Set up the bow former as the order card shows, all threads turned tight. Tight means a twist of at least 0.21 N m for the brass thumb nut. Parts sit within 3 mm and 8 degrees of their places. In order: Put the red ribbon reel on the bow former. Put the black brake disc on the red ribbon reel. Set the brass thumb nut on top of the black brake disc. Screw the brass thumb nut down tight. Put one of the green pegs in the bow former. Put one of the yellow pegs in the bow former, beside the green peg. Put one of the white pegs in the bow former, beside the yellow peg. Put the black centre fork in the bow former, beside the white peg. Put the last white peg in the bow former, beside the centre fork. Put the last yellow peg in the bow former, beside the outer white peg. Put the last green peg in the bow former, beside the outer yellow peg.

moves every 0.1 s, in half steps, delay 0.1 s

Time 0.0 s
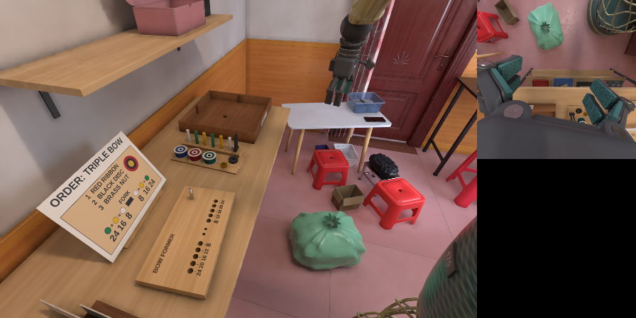C540 R585594454500600500444500417112e585457363

hold
B505500496
B516500484
B531499470
R499504506 B544498458
B552498452
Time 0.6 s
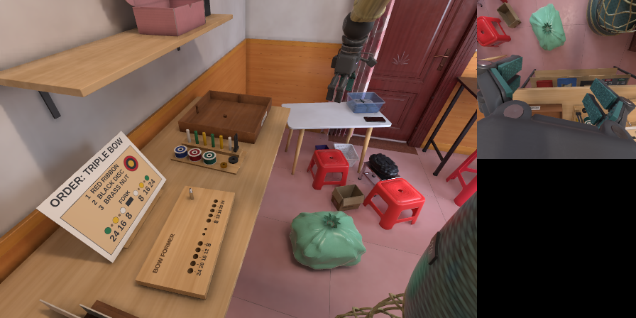C540 R589593461500600501439500421112e584457369

B555498449
B552498450
B543498458
B531499471
B517499486
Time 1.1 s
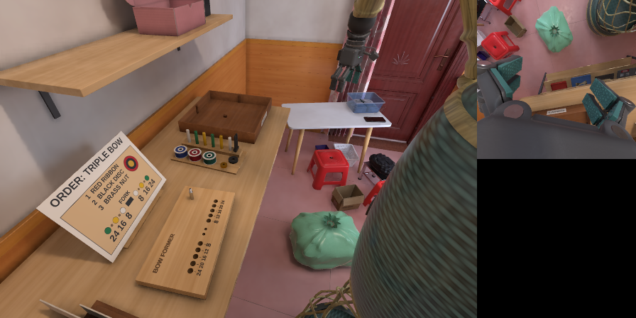C540 R602594482500600500426500433112e581457392

R496496493
hold
hold
R501500502
hold
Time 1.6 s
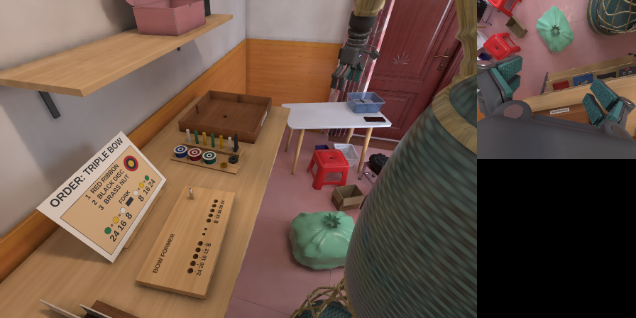C540 R602594484500600501425500434112e580457396

hold
hold
hold
hold
R500502500
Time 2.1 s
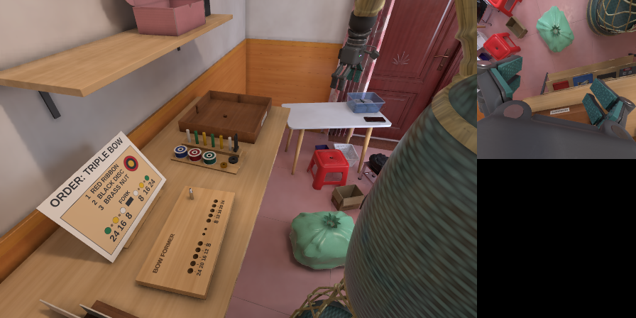C540 R603594484500600500425500434112e580457396

R499510498e500510500
R499524498e499526498
R500538500e500538500
R500548500e500542504
R500550500e502542506
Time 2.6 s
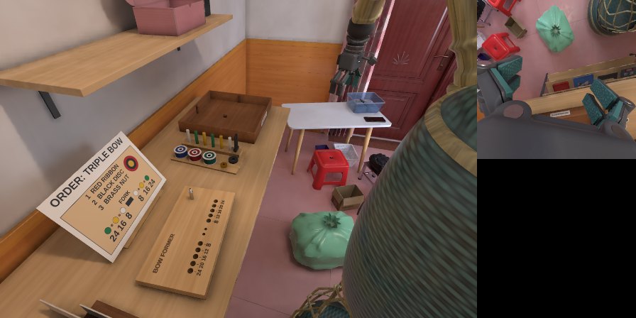C540 R603601484500600501425500434112e580462396

R499544498e501542502
R499540498e500542500
R500538500e499540498
R500538500e500540500
R502540499e500540500
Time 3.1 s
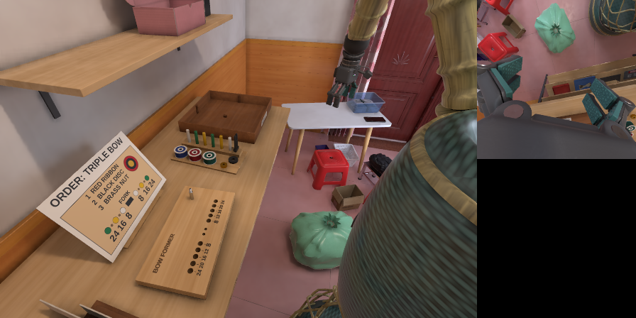C540 R603613484500600501425500434112e580474397

R501540497e502540499
R499534498e500540496
R500522500e499534491
R500508500
hold
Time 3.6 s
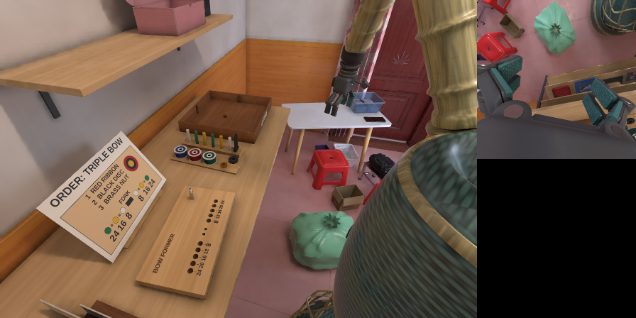C540 R603621484500600500425500434112e580484396

hold
hold
hold
R481500496500500500460
R460500490500498500460
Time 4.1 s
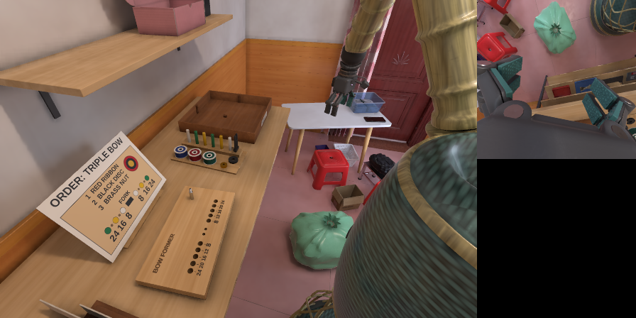C540 R602621484500600500425500434112e580485396

R435500484500496500460
R418502479500496500469e453510468
R404504476e445514462
R397504476500496500500e446516461
R394504475e455514463
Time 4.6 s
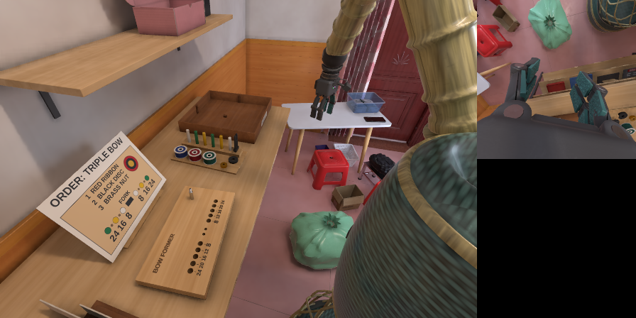C540 R581622479500600501427500432068e569487388

R395504477500496500500e483502473
R396504474501494502500e504492483
R396502474499494503500e507492488
R394498473e509494492
R395498470498496501500e511494495
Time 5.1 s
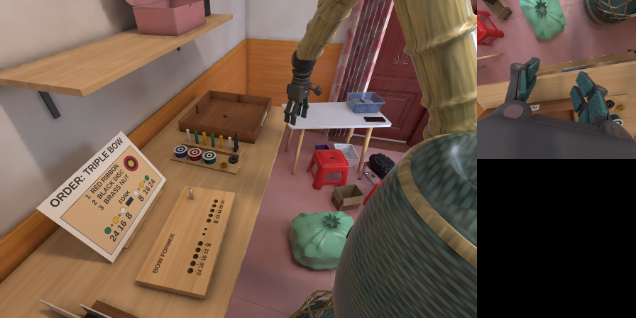C540 R552623472500600501430501428068e563488381

R395496470e518490505
R397496469499496503500e513494509
R396500472499494503500e506500513
R394504473501494502500e500506519
R394504475501496502500e489512519
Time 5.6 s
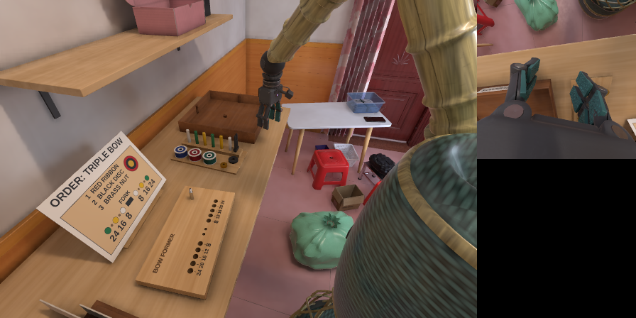C540 R523623464500600501433501426068e564488381

R396506479498496501500e482518524
R395508482498496501500e476524525
R392512484501496502500e473528529
R393512485501494502500e469530529
R395514484e469534534
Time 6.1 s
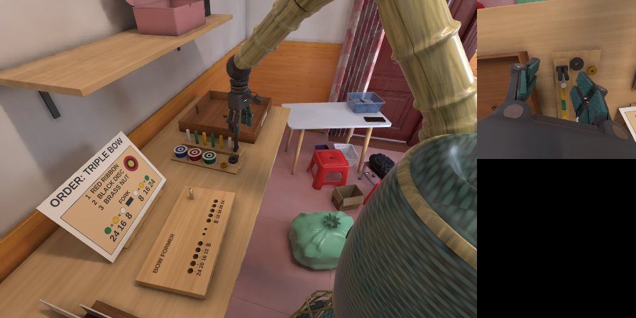C540 R494625459500600501436501423068e558493386

R394518487499496503500e465540534
R394520487499496503500e464546537
R394522487500496500500e461550535
R397526488501494502500e460554538
R406534487e460556538
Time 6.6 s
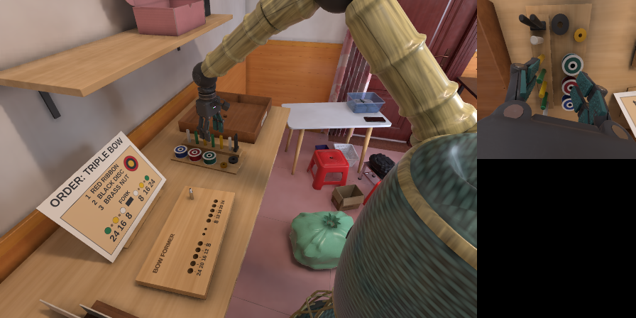C540 R465630455501600500439501420068e548505395

R422540490499496503500e461556528
R449542495e472546527
R473538496e489532531
R491524501e498516523
R500512500e499506510
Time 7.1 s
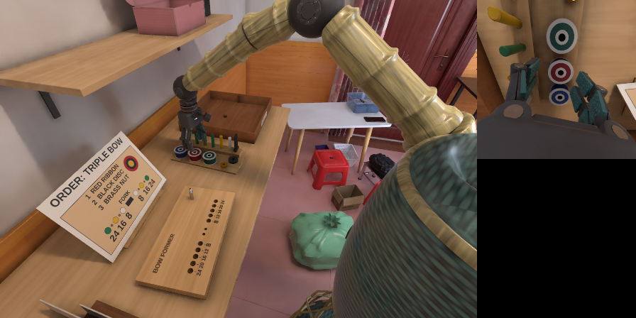C540 R450640453500600500441500419068e539518403

R502506499e499502503
R502506499e498502501
R500504500e498502501
R500502500e498502501
Re500500500
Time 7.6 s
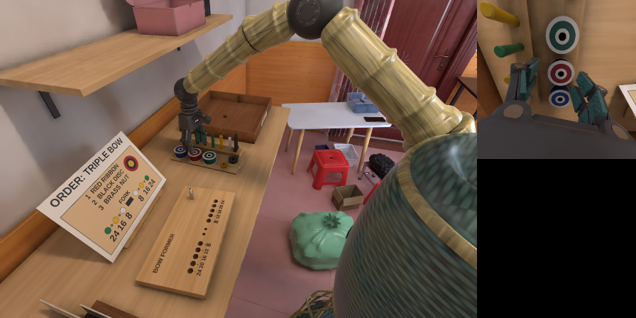C540 R450642453499600500441500419068e539519405

hold
hold
R497502495500500500497
R494506490
R492508488
R495510492
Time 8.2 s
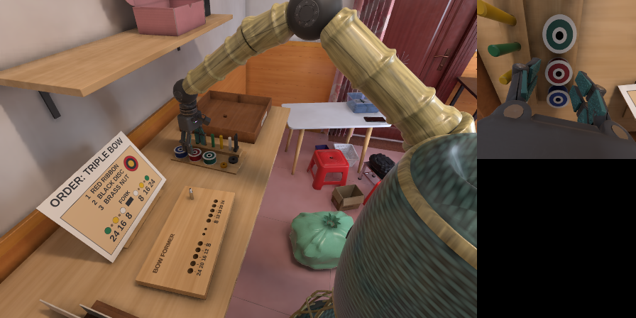C540 R449642452499600500441500419065e538520404

R498514497
R500518500
R500522500
R500524500
R500522500
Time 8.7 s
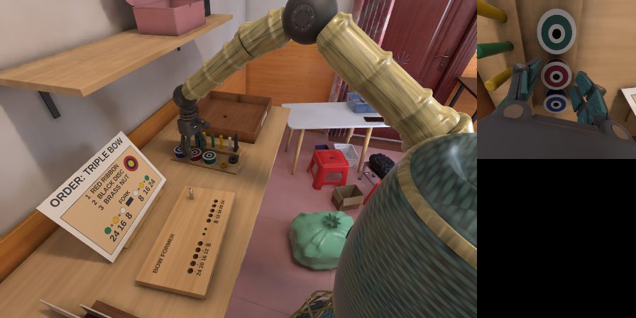C540 R448647451499600500441500419065e537522404

R500516500
R500510500
R499506498
hold
hold
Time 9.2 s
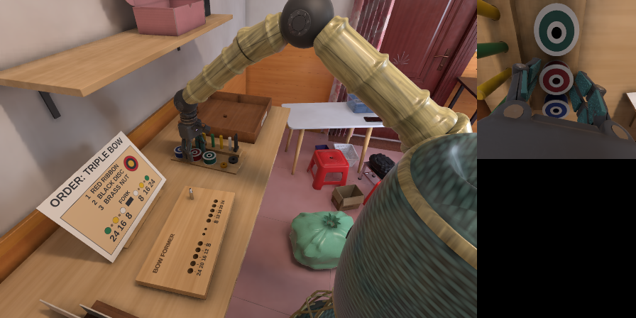C540 R448651451499600500441500419065e535524405

R502498499500500500460
R502500499500500500460
R500500500500500500460
hold
hold
R500500500500500500460
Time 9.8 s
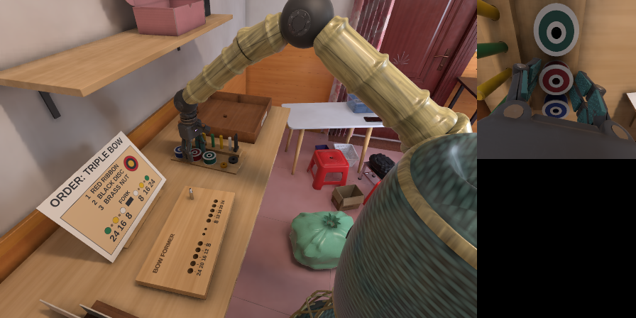C540 R448651451499600500441500419059e535524405

R500498500500500500490
R500498500500500500490
R500500500500500500490
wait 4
R501482494
R499462487500498500500
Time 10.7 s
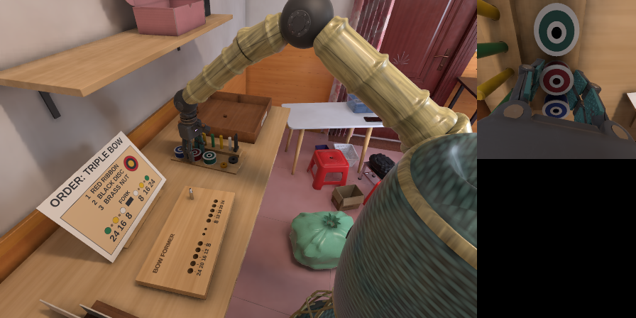C540 R448651451499600500441500419053e535524405

R496450464502496499500e514468477
R496450438501494497500e522462483
R499454417499494498500e524456475
R505460409498494501500e521454463
R513468401500492500500e528458473
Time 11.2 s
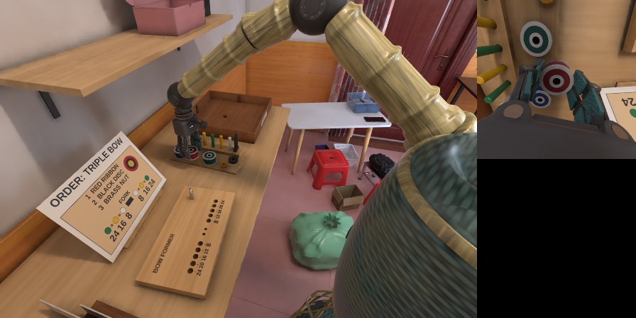C540 R448638436500600501445500416053e541512397

R518472398499492498500e528458473
R519478400497494499500e522460460
R519480400497494499500e523464469
R518480398499492498500e525470479
R516480402500492500500e522472474
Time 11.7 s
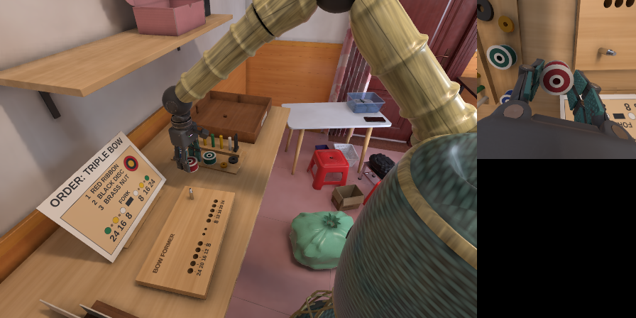C540 R452632409500600501451501413053e548502388

R510482413498494501500e517480486
R506484425497496499500e513486494
R504494447e506494494
R503502467
R500506486500498500500
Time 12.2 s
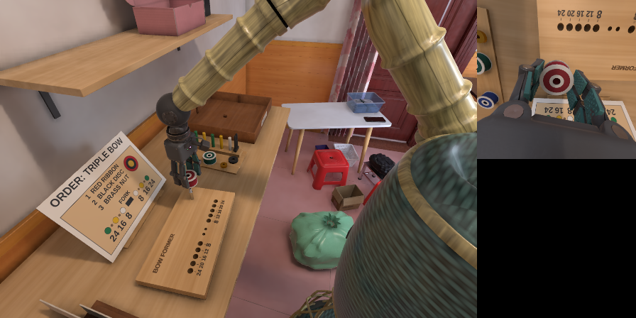C540 R454628390500600500455500411053e550498384

R500506496
R500508500
hold
R500502500
R500502500
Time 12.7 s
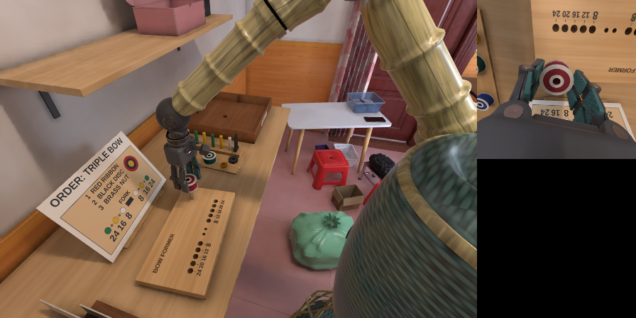C540 R454630388500600500455500411053e549499384

hold
hold
hold
R502500499
R502504499
R502508499
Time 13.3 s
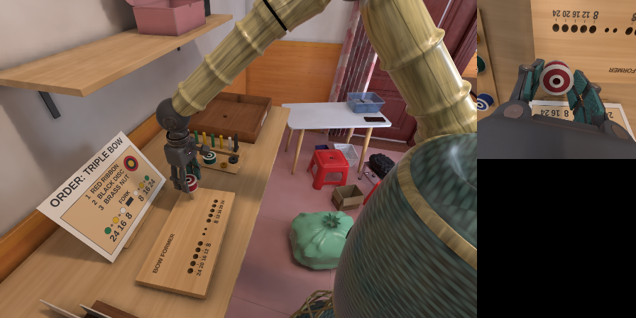C540 R455630388500600500455500411053e549499384

R500510500e498506516
R500510500e499510524
R501512502e499510524
R501510502e499508517
R499508498
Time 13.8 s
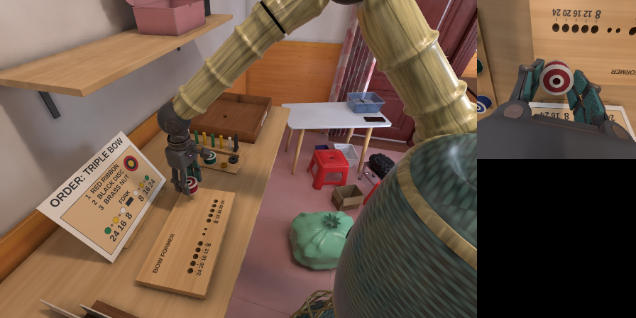C540 R455633388500600500455500411053e549501388

R501510497
R500512500
R500510500
R500510500
R500510500
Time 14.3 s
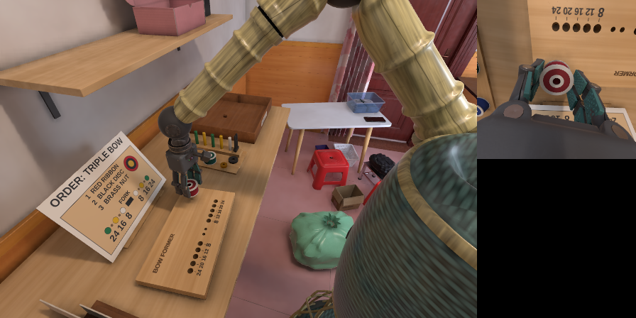C540 R455636388500600500455500411053e548502388

R500510500
R500510500
R500510500
R500508500
R500508500
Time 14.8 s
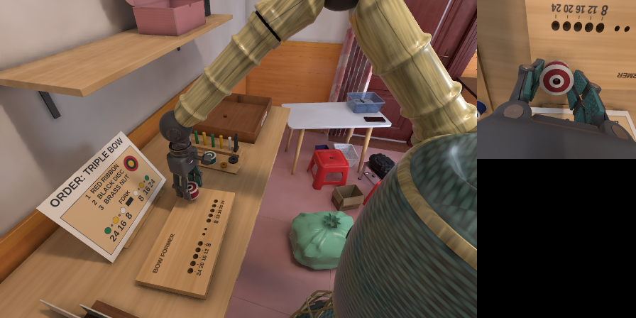C540 R455639388500600500455500411053e546503388

R502510499
R500510500
R500510500
R500510500
R502510499
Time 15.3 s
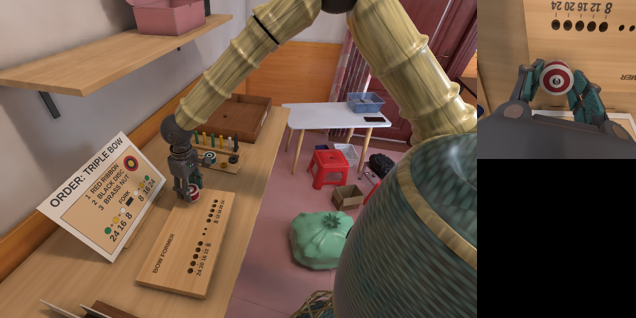C540 R455642388500600500455500411053e545505388

R500510500
R499510498
R499510498
R500510500
R500510500
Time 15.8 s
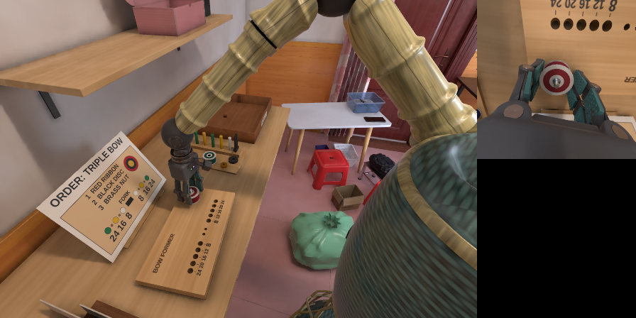C540 R455645388500600500455500411053e543506388

R500508500
hold
R498500501500500500500 B500500500
R500500500
hold
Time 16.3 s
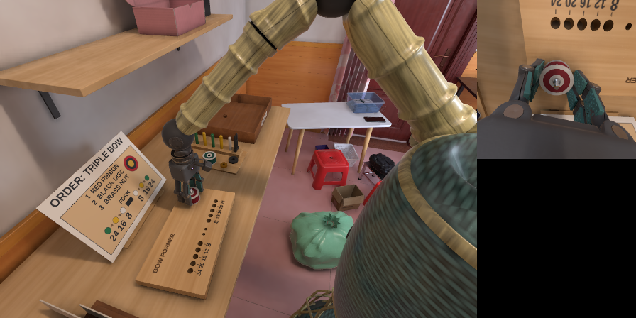C540 R455645388499600500455500411053e543506389

hold
hold
hold
R500500500500500500513
hold
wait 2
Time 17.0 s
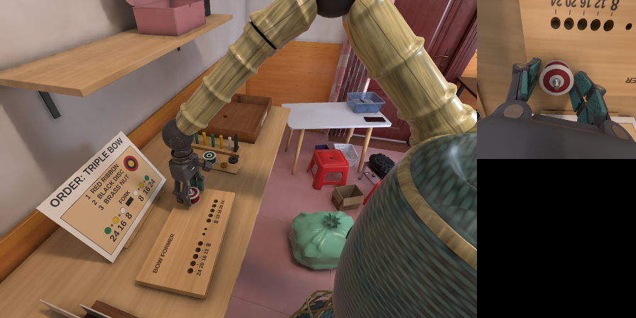C540 R455645388500600500455500411067e543506389

hold
hold
R500482500500502500500
R501462502500504500500
R506452510500516500500
R514452522502530499488
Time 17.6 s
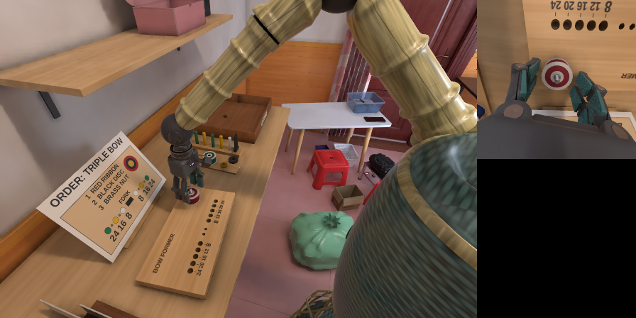C540 R455640388499600500453500412066e545504388

R521464536500536500500
R528478547500536500500
R530490554499536498500
R530498554499536498500
R532504553500536500500
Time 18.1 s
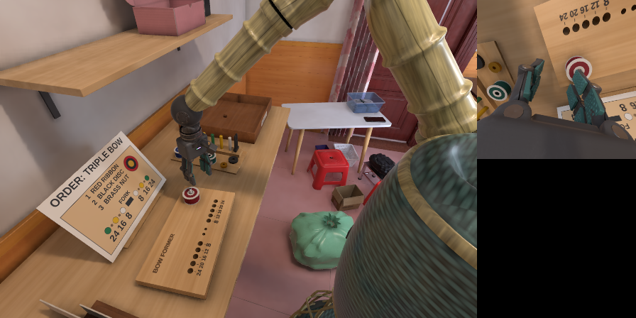C540 R462633400500600500426500432054e552498386

R532506553502536499500
R532506553502536499500
R532510553502536499500e508498509
R532512553500536500500e508498512
R531514552500536500500e503500508
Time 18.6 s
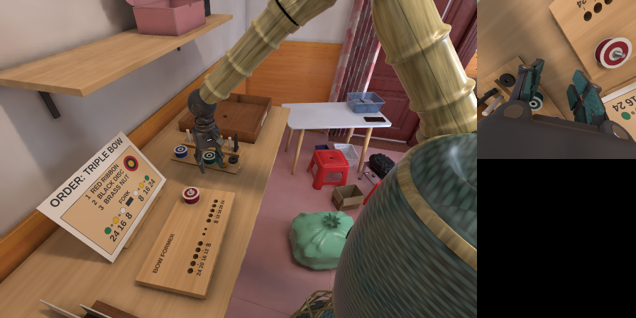C540 R470635415500600500408500462054e555496388

R532514550502538499500
R532516550502536499500
R532514550500536500500
R532516550500536500500
R531516552502536499500
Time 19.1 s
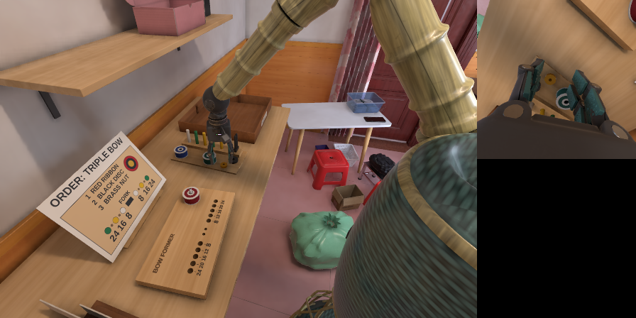C540 R479639429500600500400500496054e555497390

R530516550502536499500
R530520550502536499500
R529524548500534500500
R521528536500526500500
R514528522502514499500
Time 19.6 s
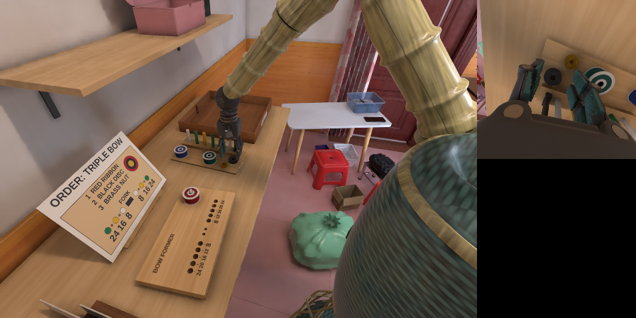C540 R488645442500600499404500529054e554499394

R506520510
R501512502
R500508500501500502500
R499506498
R499502498500500500500
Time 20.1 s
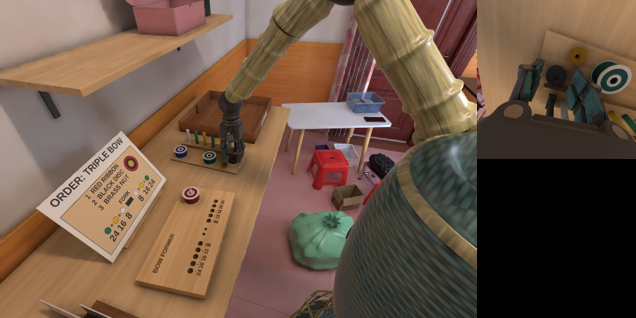C540 R489650444500600500405500533054e552502396

hold
hold
R500500500
R500502500
R500504500
R500508500
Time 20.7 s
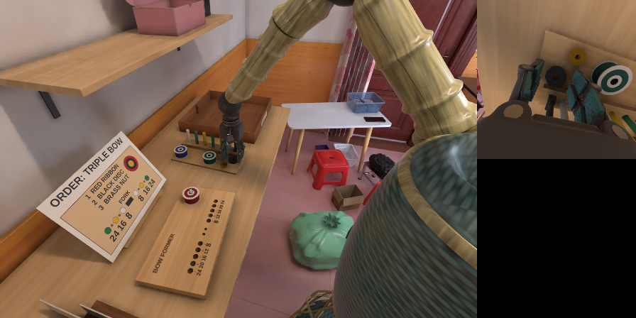C540 R489650444500600500405500533054e551502396

R500510500
R500510500
R500508500
R500508500
R500510500
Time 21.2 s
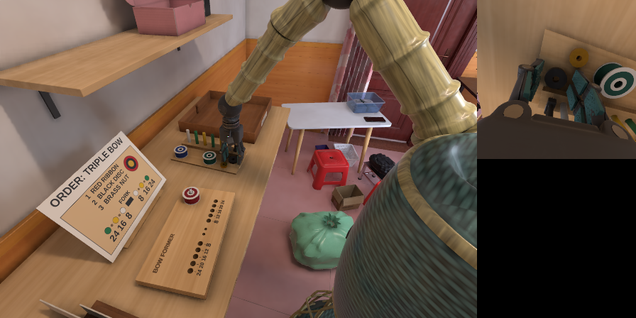C540 R489653445500600500405500533054e550504397

R500512500
R499508498
hold
R500502500500500500460
R500502500500500500460
